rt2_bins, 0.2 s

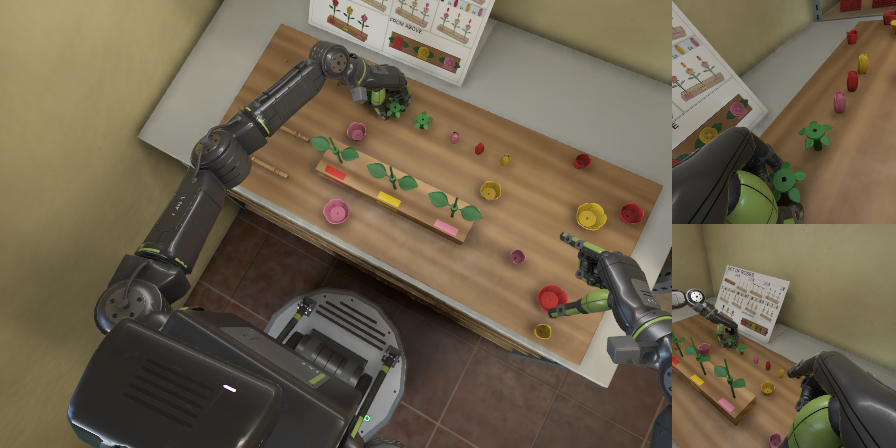R 419 -318 277, -9 53 -84, 95 30 8, 72, tips 15 -12 123, 16 105 124, 6 44 74, -10 40 66, -22 39 60. L 655 97 25, -21 -27 -94, -81 58 1, 16, tips 15 -24 124, 15 -67 126, 6 -44 73, -10 -40 66, -22 -39 60. Base. Camera 231 -142 1017, 12 22 -97, 49 -86 -14

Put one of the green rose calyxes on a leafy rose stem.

0 128 128 128 128 128 128 64 128 128 128 128 128 128 128 128 128 128 128 128 128 128 128 128 128 128 128 128 128 229 127 127 128 128 130 128 128 128 128 128 128 128 128 128 128 128 128 128
